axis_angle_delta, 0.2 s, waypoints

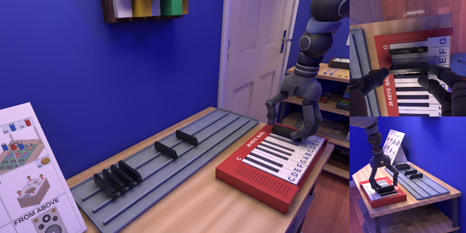R 666 -344 83, 10 -1 -100, -99 9 -10, 75, tips 0 -53 177, 15 54 178, -15 34 177. Base. Camera 442 356 438, 66 -61 -43, -69 -72 -3

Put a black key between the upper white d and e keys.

position: -0.1 0.0 -0.5; gripper: 6.0; thumb: 0.0 1.2 -0.1; index: 0.0 -2.1 -0.2; middle: 0.0 -0.1 0.0
base: 0.0 0.0 0.0
